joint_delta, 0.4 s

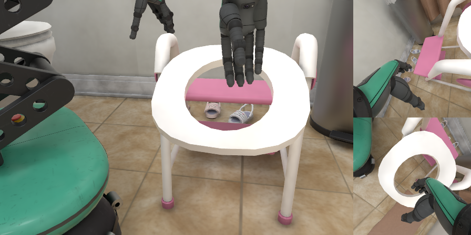R joints 50 75 -57 120 55 -69 -7, 399 -330 443, -33 -53 -78, 49 62 -62, 80, tips 15 0 125, 21 94 125, 4 94 125, -13 95 122, -28 96 107. L joints 21 24 -41 122 -15 -75 49, 462 68 442, 0 0 -100, -100 0 0, 96, tips 15 12 123, 21 -106 124, 4 -106 125, -13 -107 122, -28 -104 102. Torso joints 16. Camera 81 -658 583, 47 76 -44, 84 -54 -4

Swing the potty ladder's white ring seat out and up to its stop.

done
